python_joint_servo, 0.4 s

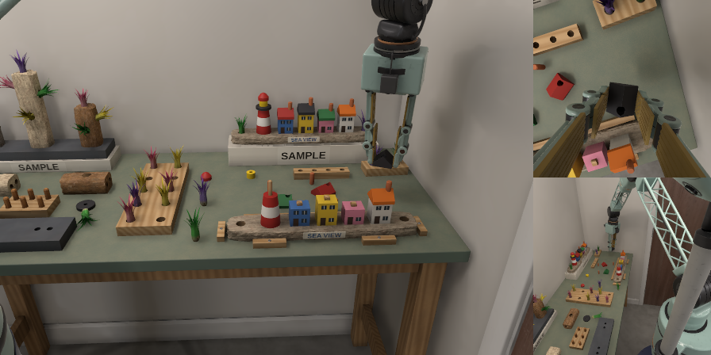R joints 12 48 88 4 39 -33, 917 -177 132, 10 2 -100, 30 -95 1, 43. Torso joints 144. Base. Camera 55 -567 544, 67 58 -46, 66 -76 -1
arm.servo_j([0.214, 0.839, 1.528, 0.068, 0.687, -0.574])
arm.gripper.move(0.043)
torso.move(0.144)
base.move(0.000, 0.000, 0.000)

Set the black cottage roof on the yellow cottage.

arm.servo_j([0.231, 0.795, 1.636, 0.129, 0.675, -1.229])
arm.gripper.move(0.034)
